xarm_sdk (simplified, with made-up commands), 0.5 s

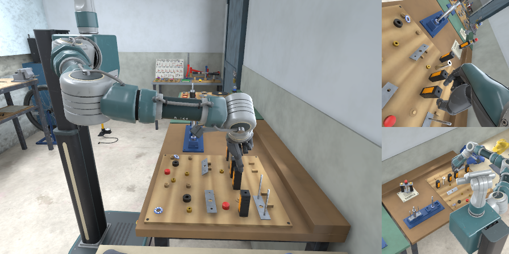R 606 -301 92, 26 1 -97, -4 100 0, 20, tips 15 22 124, 15 71 125, 6 43 74, -10 40 66, -21 39 60. Base. Camera 498 -869 440, -6 92 -38, 100 7 1
arm.set_servo_cartesian([605.7, -301.0, 91.9, 179.9, 15.1, -177.9])
arm.set_gripper_position(175)
arm.move_thumb(14.5, 22.5, 124.3)
arm.move_index(15.0, 71.3, 125.0)
arm.move_middle(6.5, 43.1, 74.2)
arm.move_ring(-9.9, 39.8, 66.1)
arm.move_little(-21.4, 38.8, 59.8)
base.move(0.0, 0.0, 0.0)

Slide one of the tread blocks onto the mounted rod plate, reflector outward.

arm.set_servo_cartesian([606.2, -300.4, 87.9, 179.9, 15.0, -177.4])
arm.set_gripper_position(176)
arm.move_thumb(14.7, 22.3, 124.3)
arm.move_index(14.6, 71.1, 124.9)
arm.move_middle(5.7, 43.3, 74.3)
arm.move_ring(-9.9, 39.9, 66.2)
arm.move_little(-20.9, 38.9, 59.3)
base.move(-0.1, -0.1, 0.0)
